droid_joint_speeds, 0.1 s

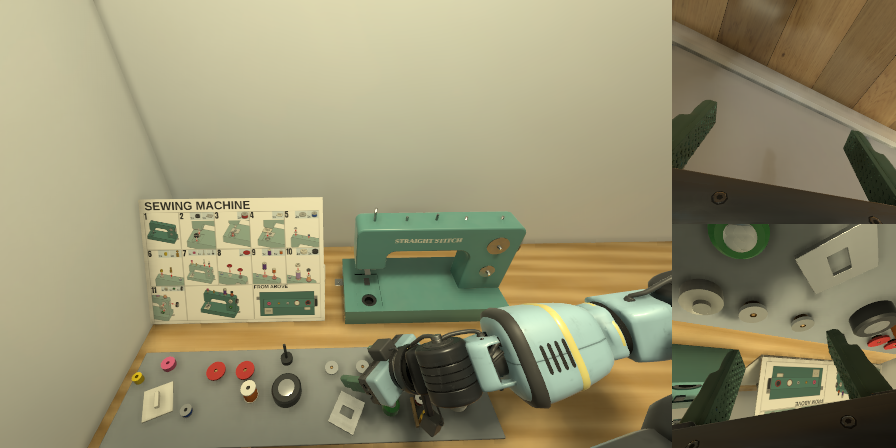R joints 84 53 -105 128 18 -51 69, 415 -144 841, 53 36 -77, -53 85 4, 71. L joints 3 8 0 32 2 -15 90, 46 355 372, 3 12 -99, -100 1 -3, 110. Torso joints 466. Base. Head -15 38. Camera 158 -23 1398, 76 -21 -61, -26 -96 0

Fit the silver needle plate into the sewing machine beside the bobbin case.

[-0.25, 0.09, -0.15, 0.18, -0.55, 0.37, -0.35, 0.35, 0.01, 0.00, 0.00, -0.02, 0.01, 0.00, 0.00, 0.00, 0.001, 0.000, 0.000, 0.00, 0.00, 0.00]
